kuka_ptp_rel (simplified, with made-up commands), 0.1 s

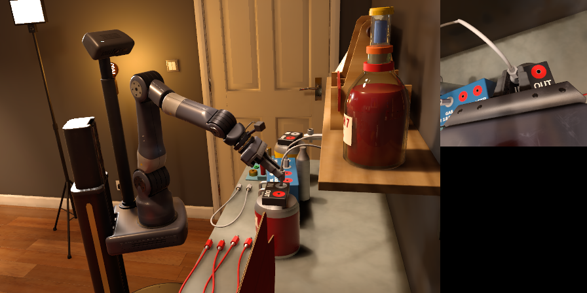R joints 48 13 88 29 38 -42, 465 -346 249, 67 -30 -68, -39 -92 1, 20. Torso joints 398. Base. Camera 171 -1407 733, 11 94 -34, 99 -14 -8

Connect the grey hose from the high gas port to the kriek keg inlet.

PTP_REL {A1 -0.05, A2 0.16, A3 0.44, A4 0.35, A5 -0.54, A6 -0.42}
GRIP(0.0)
